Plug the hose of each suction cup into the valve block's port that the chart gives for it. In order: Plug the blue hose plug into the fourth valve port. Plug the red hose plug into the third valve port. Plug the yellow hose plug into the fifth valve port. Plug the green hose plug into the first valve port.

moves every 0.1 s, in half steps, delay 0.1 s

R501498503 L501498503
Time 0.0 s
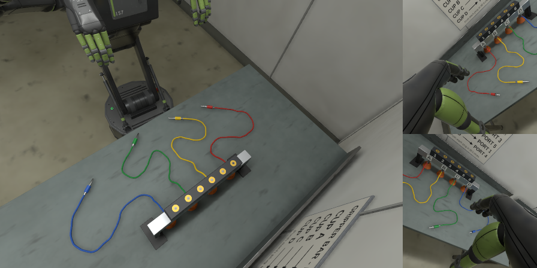C561 R439632388500600500554500416096t515488623i521606624m504606625r487607622l472604602e359620405 L501629436500600501445499584096t515512623i521394624m504394625r487393622l472396602e537604510

hold
Ri501500500r500489501l500498501
Ri502500500m501500500r500458494l502476507
Rm502500500r502437467l506446496
Rm502500500r503449447l507439468
Ri501500500r502476456l505461455
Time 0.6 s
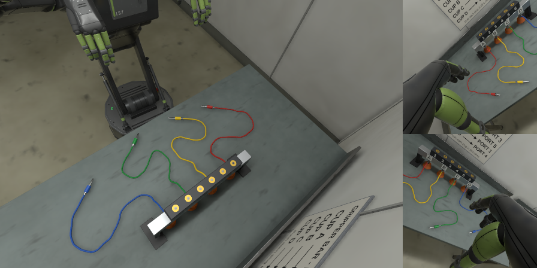C561 R439633388500600501554500416096t515488623i523605624m505606625r488563614l474577609e359620405 L502629436500600501445499584096t515512623i521394624m504394625r487393622l472396602e537604510

Rl501489465
Rr500500496l500501484
Rr500500498l500501494
Rr500501496l501500497
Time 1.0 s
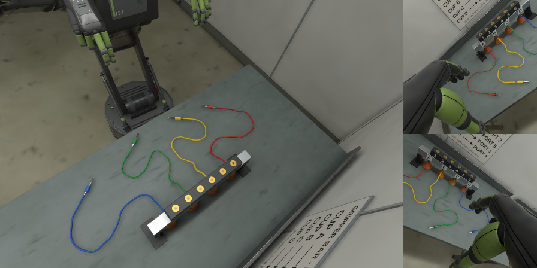C561 R439632388500600500554500416096t515488623i524605624m506606625r490539570l478539563e359620405 L502629436500600501445499584096t515512623i521394624m504394625r487393622l472396602e537604510

Li501500500r500511501l500502501
Rr500500498 Li502500500m501500500r500542494l502524507
Rr500500499 Li502500500m502500500r502563467l506554496
Lr503551448l507561468
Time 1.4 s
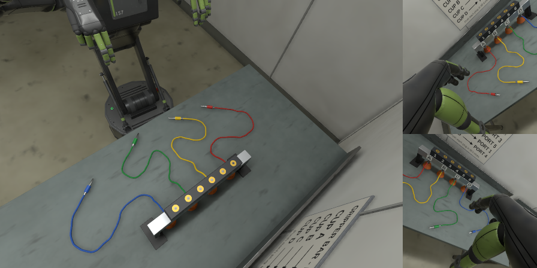C561 R439632388500600500554500416096t515488623i524605624m506606625r490540567l479539560e359620405 L502629436500600501445499584096t515512623i522395624m504394625r487409622l472402605e537604510

Ll504538454
Ll502511463
Ll500500484
Lr500500495l501500494
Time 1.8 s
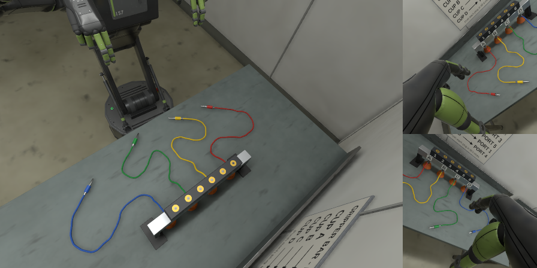C561 R439632388500600500554500416096t515488623i524605624m506606625r490540566l479539560e359620405 L502629436500600501445499584096t515512623i523394624m506394625r490460571l478461565e537604510

Ll500500498 B501497501
Lr500499497 B504491505
R497498501 B509482510
B513472515
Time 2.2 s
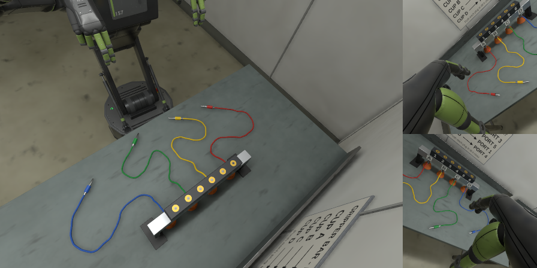C561 R440632388500600500555500416096t515488623i524605624m506606625r490540566l479539560e358620403 L502629436500600500445499583096t515512623i523394624m506394625r490460567l479461560e536604509

B517464519
B521457522
B524451525
B526446529
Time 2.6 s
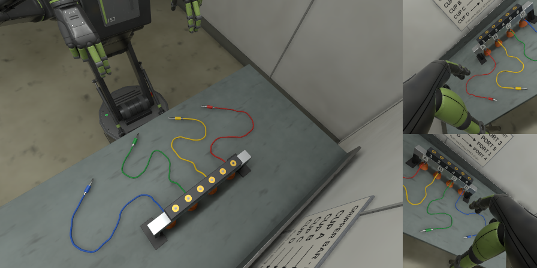C561 R437632374500600500559500420096t515488623i524605624m506606625r490540566l479539560e356620385 L497629425500600501440499580096t515512623i523394624m506394625r490459567l479461560e527604501

B528444531
B529442531
B529441531
B528443530
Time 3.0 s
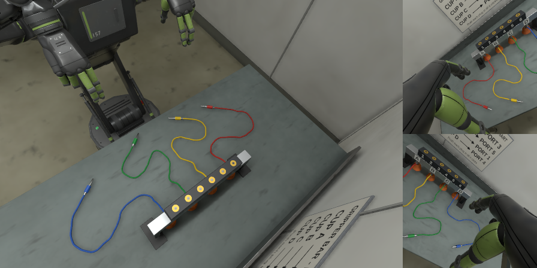C561 R437632352500600500567500425096t515488623i524605624m506606625r490540566l479539560e355620356 L491629408500600501433499574096t515512623i523394624m506394625r490459567l479461560e514605487

L498498503 B526446529
B524450527
B522455524
B519462520
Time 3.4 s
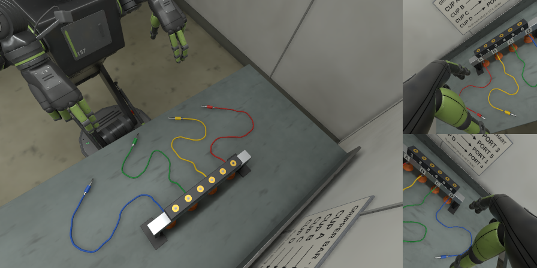C561 R437633329500600501573500432096t515488623i524605624m506606625r490540566l479539560e356619327 L486629390500600501427499568096t515512623i523394624m506394625r490459567l479461560e503605472

B515469516
B510478512
B506487507
hold
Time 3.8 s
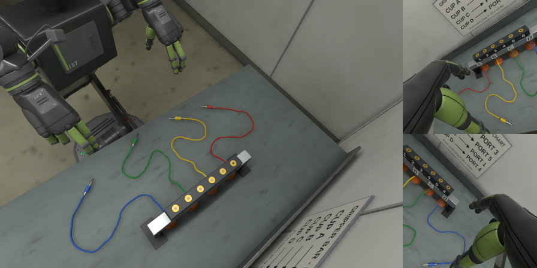C561 R439633316500600501576501435096t515488623i524605624m506606625r490540566l479539560e358619310 L485629380500600501423499564096t515512623i523394624m506394625r490459567l479461560e497605463

hold
hold
hold
hold
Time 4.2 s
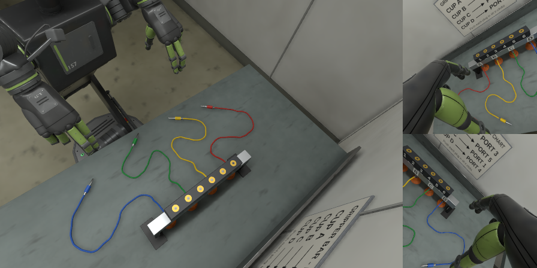C561 R440632317500600500577500436096t515488623i524605624m506606625r490540566l479539560e358619309 L485629381500600500423499564096t515512623i523394624m506394625r490459567l479461560e497604462

hold
hold
hold
hold
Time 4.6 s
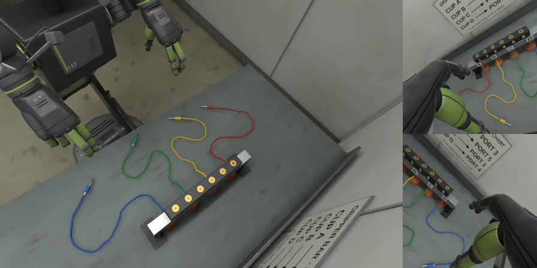C561 R439633316500600501577500436096t515488623i524605624m506606625r490540566l479539560e358620309 L485629380500600501423499564096t515512623i523394624m506394625r490459567l479461560e497604461

hold
R493516501t500508501i500489501m500492500 L513514501499502501500t500492501i501511501m500508500
R486536497500498500500t500512501i500485501m500488500 L528530500497504500500t500488501i501515501m500512500
R480556495500496500500t500513501i500487500m500488500 L542544500494508500500t500487501i500513500m500512500
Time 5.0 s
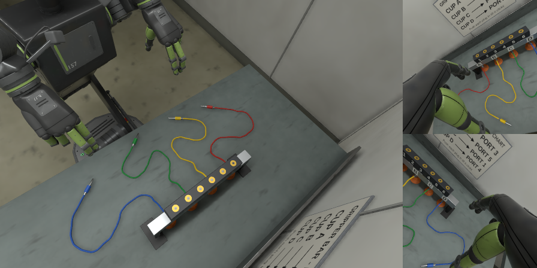C561 R439634316500600500577500436096t515489624i524603625m506605625r490540566l479539560e357620308 L486630380499600500423499564096t515511624i523397625m506396625r490459567l479461560e498605462

R474570495500494500500t500512500i500489500m500488500 L554554500494512500500t500488500i500511500m500512500
R469580495500492500500t500513500i500488500m500488500 L562566499492516500500t500487500i500512500m500512500
R466588492501492499500t500513500i500488500m500488500 L566572498487518502500t500487500i500513500m500512500
R466592492501490499500t500512500i500488500m500488500 L569576501486522503500t500488500i500512500m500512500e527572552
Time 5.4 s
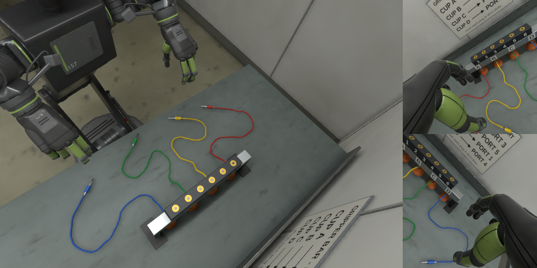C561 R434649314500600500579500439065t515506624i524585625m506588625r490540566l479539560e348630306 L497642379499600496429502571065t515494624i524415625m506412625r490459567l479461560e504616468

R467592493500488500500t500511500i500488500m500488500 L569576501484526502500t500489500i500512500m500512500e520572554
R467592493500488500500t500509500i500490500m500488500 L566574501483528500500t500491500i500507500m500512500e515572551
R467592493501486499500t500509500i500495500m500493500 L564572501482530502500t500491500i500505500m500505500e509568545
R469594492501484499500t500503500i500497500m500495500 L559568500482532504500t500497500i500503500m500505500
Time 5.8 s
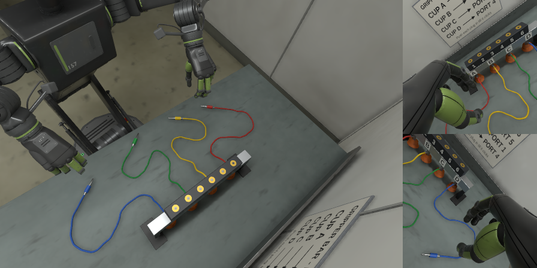C561 R426670312500600501584500446036t515520624i524569625m506573625r490540566l479539560e334642308 L512659378496599486444509582036t515480624i524430625m506427625r490459567l479461560e509632479

R470594493500484500500t500503500m500497500 L554562500482532504500t500497500m500504500
R470594493500482500500t500502499i500497499m500498499l500500499 L548558500480530503500t500497499i500502499m500503499r500500499
R473594493501482499500t501512497i499494498m500494498r500501498l500500498 L544556501480530500500t501486497i499507499m500507498r500500497l500499498
R476594493501482499500t500503499i500498499m500498499r500501500l500500499 L541550501482532502500t500496499i500502499m500502499r500500499l501500500
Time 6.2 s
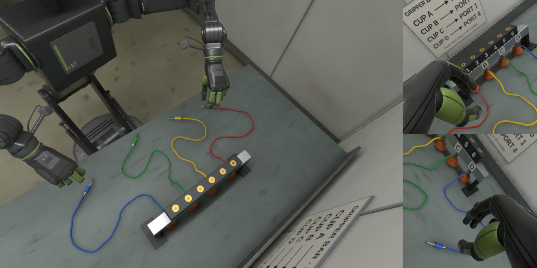C561 R420691311500600502590500457027t515525624i524566625m506568625r490540566l479539560e322650313 L524674377488596474464520591027t515475624i524433625m506433625r490459566l479461560e510645485

R477594495501480499500t501509498i500497499m500496499r500500498l500500498 L538550501482532502500t501490498i499505499m500505499r500500498l501500498
R482584496501482499500t499495501i501504501m500502501r500500501l500500501 L534548500482532502500t499506502i500496501m500497501r500500501l500500501
R486572497501486499500 L530546501482530502500
R492554500500492500500t499494502 L523540500482528502500
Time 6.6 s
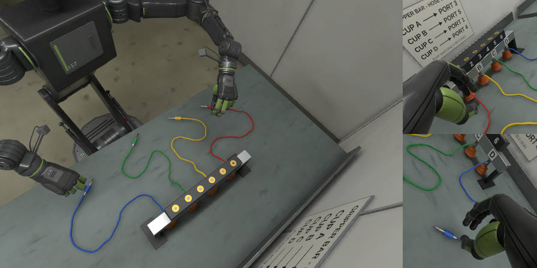C561 R415711309501600503596500471016t516533622i524563624m506564624r490540565l478539558e317653317 L532685377479591465486532594014t516466623i523437624m506437624r490459564l479461558e510657484

R496536501500496500500 L516534501486524500500
R499516501 L510528501490516501500
R499504501 L506522503494510500500
L500510503497504500500
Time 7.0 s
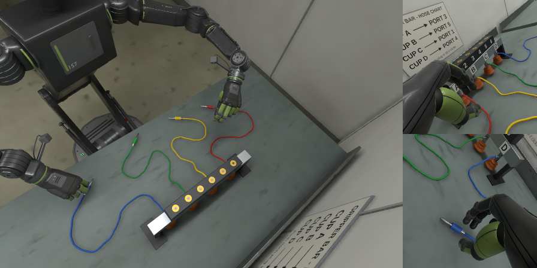C561 R414720309501600504597500475025t515527624i524567625m506566625r490540566l478539560e317653317 L536693376471587460501542591024t515473625i523433625m506433625r490459566l478461560e510666478

hold
L499498501
hold
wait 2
R499496501 L500496503e500490503
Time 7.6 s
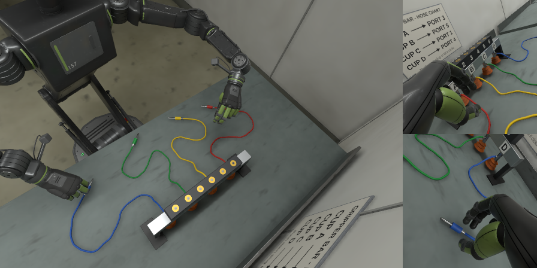C561 R414720309501600504597500475025t515527624i524567625m506566625r490540566l478539560e317653316 L536694376471586459503543590024t515473625i523433625m506433625r490459566l478461560e510667477

Le501490501
L499496504
L497498503
hold
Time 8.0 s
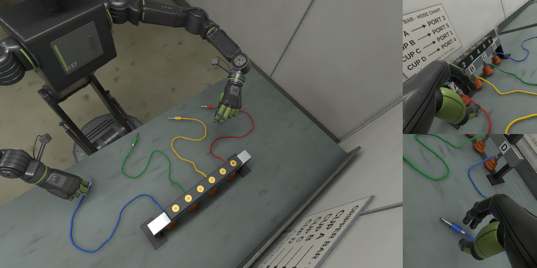C561 R414720309501600503597500475025t515527624i524567625m506566625r490540566l478539560e317654317 L537694377471586459503543590024t515473625i523433625m506433625r490459566l478461560e511666477

hold
R508506500500502500500
R516516496500504500500
R517528494500506500500
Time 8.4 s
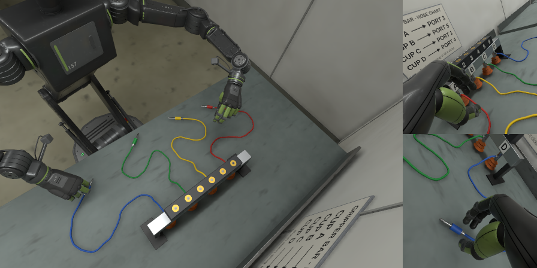C561 R416721309501600503597500474025t515527624i524567625m506566625r490540566l478539560e318654316 L536694377471586459503543590024t515473625i523433625m506433625r490459566l478461560e511666477

R516534496499506499500
R507530499e518502487
R500524503500502500500e514500491
R499518501e508500494
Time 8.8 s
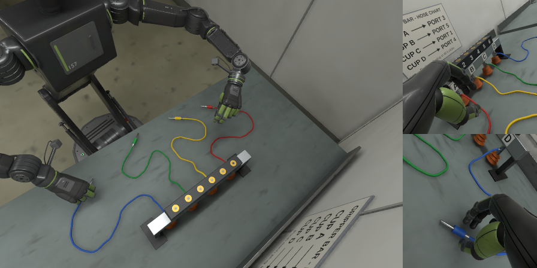C561 R418729308501600504596500471025t515527624i524567625m506566625r490540566l478539560e323655313 L536694376471586459503543590024t515473625i523433625m506433625r490459566l478461560e511666477

R499514501e507502496
R499506501
R499502501
hold
hold
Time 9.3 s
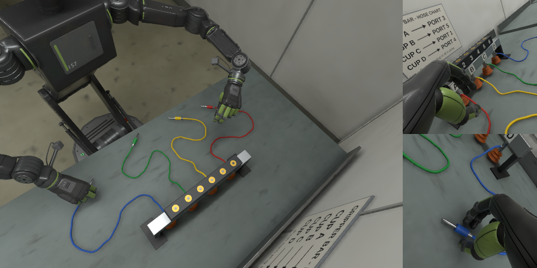C561 R418731308501600503596500470025t515526624i524567625m506566625r490540566l478539560e324655312 L536694377471586459503543590024t515473625i523433625m506433625r490459566l478461560e511666477

R499500501t501506500i500496500m500496500
hold
Rm500496500
Rt500506499i500496500m500496500
Ri500496500m500496500
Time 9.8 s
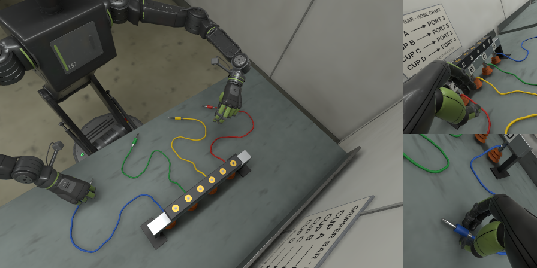C561 R418731308501600503595500470017t515530625i524563625m506562625r490540566l478539560e324655312 L536694377471586459503543590024t515473625i523433625m506433625r490459566l478461560e511666477

Rt500505500i500496500m500496500
Rt500499500i499500500m500496500
Rm500496500
Rm500498500
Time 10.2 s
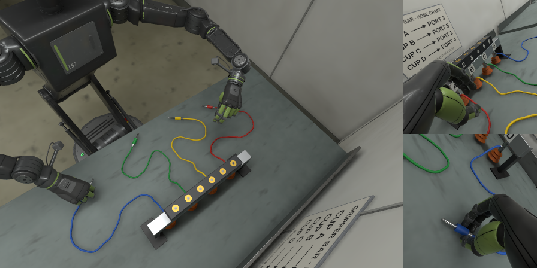C561 R418731308501600503596500470011t515533625i524561625m506557625r490540566l478539560e324655312 L536694377471586459503543590024t515473625i523433625m506433625r490459566l478461560e511666477

Rt501510498i500496499m500498499r500500499l501500499
Rt501518495i499492498m500496498r500500497l501500497
Rt502524492i499489497m500493496
Rt502521492m500491495r500500497l501500497
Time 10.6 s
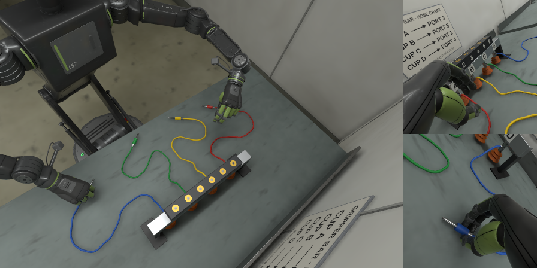C561 R418731308501600503596500470008t515535624i524560625m506557625r490540564l479539558e324655312 L536694377471586459503543590024t515473625i523433625m506433625r490459566l478461560e511666477

Rt502521492i498489496r500500497l501500497
R499498501
R499488501r500500497l500500498
R500474503497500500500r500501497l500500498
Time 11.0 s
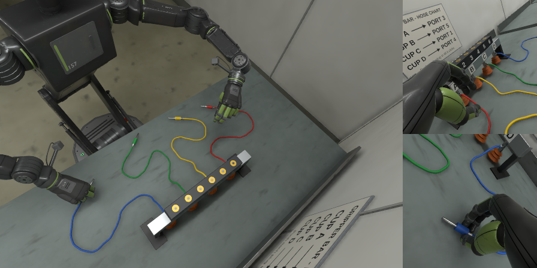C561 R418731308501600504595500470008t515535624i524559625m507557625r490540561l479539555e324655312 L536694377471586459503543590024t515473625i523433625m506433625r490459566l478461560e511666477

R510450504492498500500
R520430505486496500500
R537416508477496503500r500501498l500501499
R552410509469494503500
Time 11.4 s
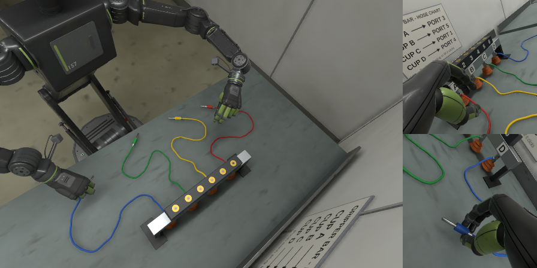C561 R421719308501600496596498472008t515535624i524559625m507557625r490541558l479539553e323654313 L536694377471586459503543590024t515473625i523433625m506433625r490459566l478461560e511666477

R564412509466492503500
R571418511465492505500r499501499l500501499e590470465
R575424512463492503500
R576430511462492502500
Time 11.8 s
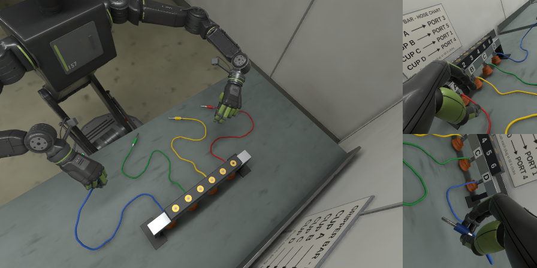C561 R438699309499594467598494479007t515535624i524559625m507557625r490542557l478541551e343647304 L537694376471586459503543590024t515473625i523433625m506433625r490459566l478461560e511666477

R578436512462494505500
R579440511462494505500
R582444511462492502500
R584448509462490502500
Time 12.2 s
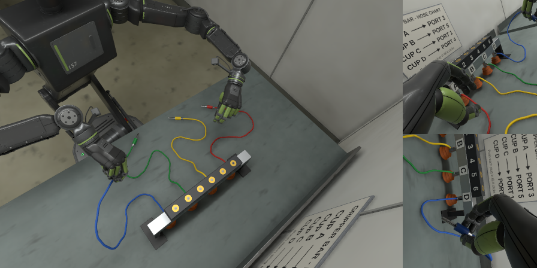C561 R454687309498583444599492486007t515535624i524559625m507557625r490542557l478541551e361642302 L537694377471586459503543590024t515473625i523433625m506433625r490459566l478461560e510666478

R582450508463492503500
R582454508463492503500
R583458506462492502500
R585460505462492502500
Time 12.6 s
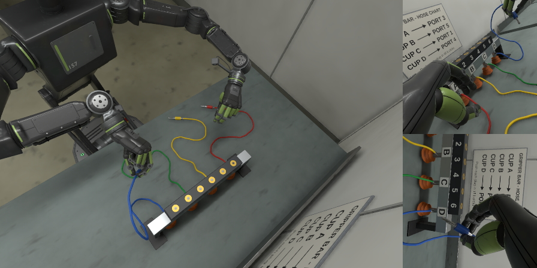C561 R473676310501565424599492494007t515535624i524559625m507557625r490542557l478541551e383636306 L537694377471586459503543590024t515473625i523433625m506433625r490459566l478461560e511666478

R585462505463492503500e581462543
R583466504463490503500e577444556
R585468502462490502500e574438567
R582472499462492502500e573458569
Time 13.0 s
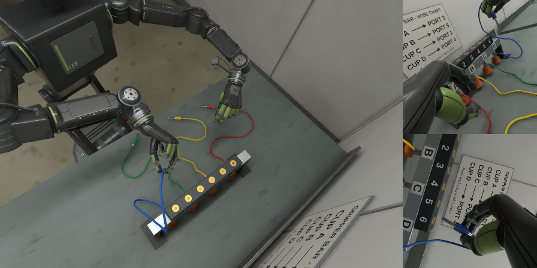C561 R492668310504541409600494502007t515535624i524559625m507557625r490542556l478541551e401627315 L537694377471586459503543590024t515473625i523433625m506433625r490459566l478461560e510666478

R582478497463492503500e568490559
R582486494463490503500
R572496490467492502500
R558504487476494502500
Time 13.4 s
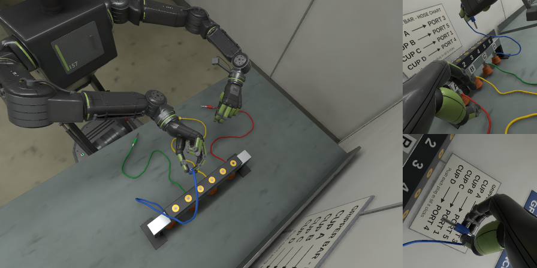C561 R511662309509514401600498508007t515535624i524559625m507557625r490542556l478541551e416623329 L537694377471586459503543590024t515473625i523433625m506433625r490459566l478461560e510666478

R542512486486494500500
R527516487
R510510490
R500502494
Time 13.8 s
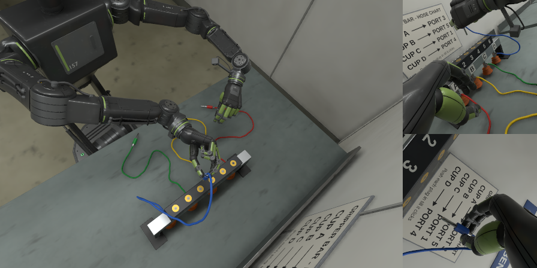C561 R521665306511505401599500511008t515535624i524559625m507557625r490542556l478541551e423629334 L537694377471586459503543590024t515473625i523433625m506433625r490459566l478461560e511666478

hold
hold
hold
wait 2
R493498499
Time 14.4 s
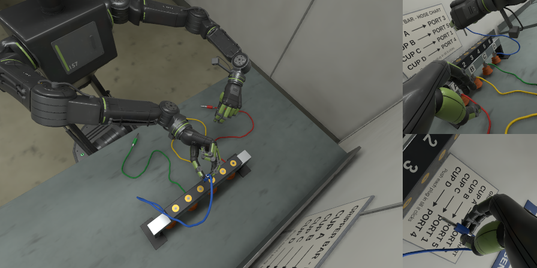C561 R521665306511505401599500511008t515535624i524559625m507557625r490542556l478541551e423629334 L537694377471586459503543590024t515473625i523433625m506433625r490459566l478461560e511666478

hold
R496498499
hold
hold
R496514499
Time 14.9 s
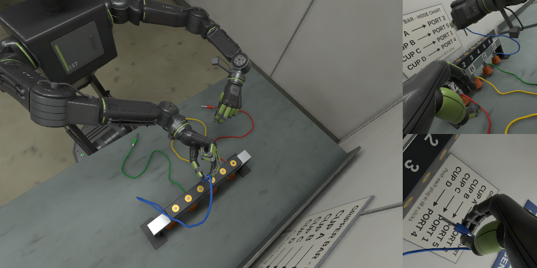C561 R520665306511505401599500511008t515535624i524559625m507557625r490542556l478541551e423629334 L537694377471586459503543590024t515473625i523433625m506433625r490459566l478461560e511666478

R494530497499500499500
R493542496496500496500
R493542496494500494500
R493538499496500496500e516518513
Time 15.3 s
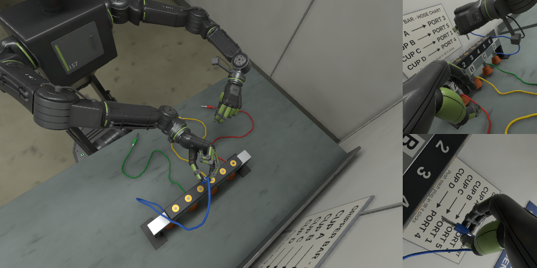C561 R520671305511504401599499511008t515535624i524559625m507557625r490542556l478541551e424633334 L537694377471586459503543590024t515473625i523433625m506433625r490459566l478461560e511666478

R494528500496500496500e516508518
R496512499e511504514
Re504506504
hold
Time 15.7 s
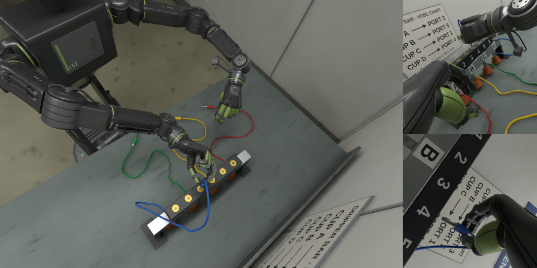C561 R519678305512500401599496512008t515535624i524559625m507557625r490542556l478541551e427635336 L537694377471586459503543590024t515473625i523433625m506433625r490459566l478461560e510666478

hold
R496504499499500501500
R494510500
R494512500499500501500
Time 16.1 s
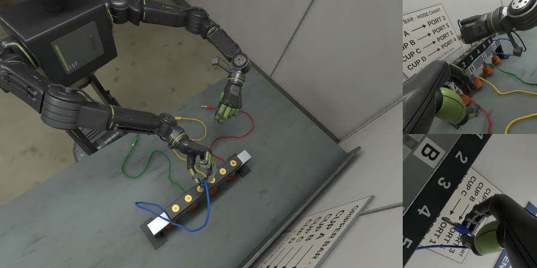C561 R519678305511500401599497511007t515535624i524559625m507557625r490542556l478541551e427636336 L537694377471586459503543590024t515473625i523433625m506433625r490459566l478461560e511666478

R497514500e506506508
R497514500e509506511
R497516500e510512510
R496518499e510512510
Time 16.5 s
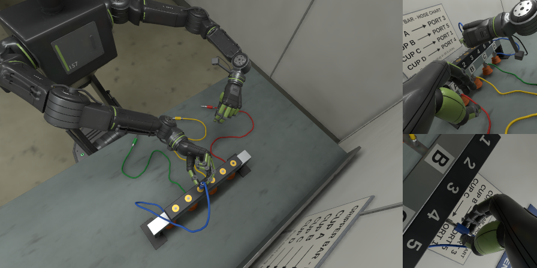C561 R519682305512500401599498512007t515535624i524559625m507557625r490542556l478541551e428637337 L537694377471586459503543590024t515473625i523433625m506433625r490459566l478461560e511666478

R496518499
hold
hold
hold
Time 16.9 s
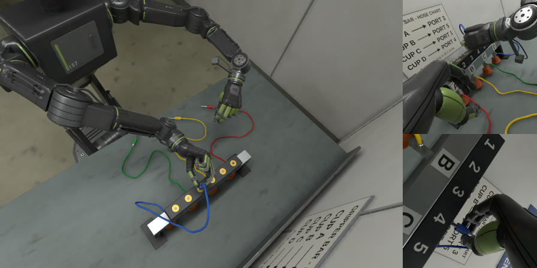C561 R519684305511499401599497511007t515536624i523559625m507557625r490542556l478541551e429638338 L537694377471586459503544590024t515473625i523433625m506433625r490459566l478461560e511666478

hold
hold
R496514501t503525490i498487496m498489495r500501499l500501500
R494524503t504531486i498484494m498486493
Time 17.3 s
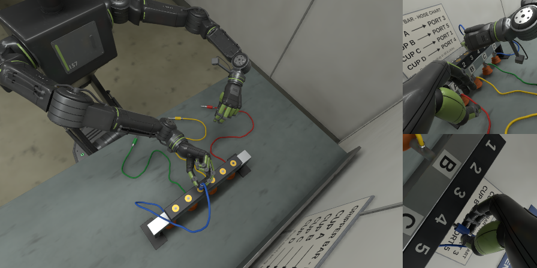C561 R519684305511499401599497511007t515536624i523559625m507557625r490542556l478541551e429638338 L537694377471586459503543590024t515473625i523433625m506433625r490459566l478461560e510666478

R493532504t505532484i497483493m498485492
R494538503t506532485m499484492e509516511
R493544501i497482493e510518513
R494546503e509524508
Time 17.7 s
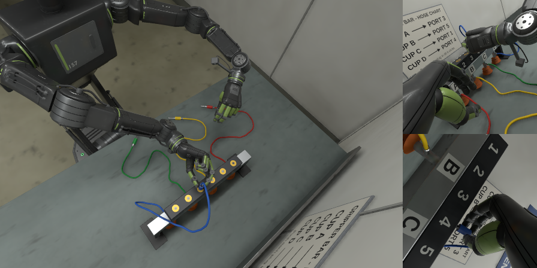C561 R519687305511498401599496511006t510537623i522560626m502557625r490543556l478542551e430640339 L536694377471586459503544590024t515473625i523433625m506433625r490459566l478461560e511665478

R494534500e504516504
hold
hold
hold
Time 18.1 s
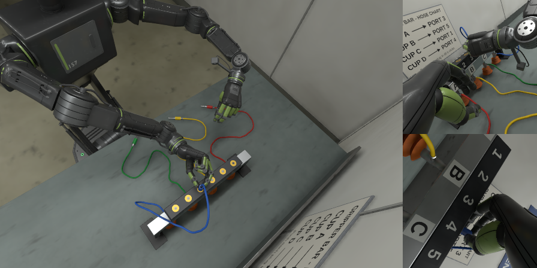C561 R519690305511498401599495511005t509538623i523559626m500557625r490543556l478542551e431642340 L536694377471586459503544590024t515473625i523433625m506433625r490459566l478461560e511665477

hold
R493516499
R493508496
R494500494
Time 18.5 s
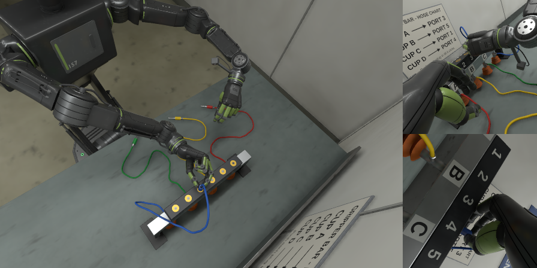C561 R519689305511499401599496511005t510538623i523559626m500557625r490543556l478542551e431641340 L537694377471586459503544590024t515473625i523433625m506433625r490459566l478461560e511665477

R494494494e496500493
R493492493
R493490493t507525489i497485494m505488494
Rt506520492i498488495m505490495r500500501
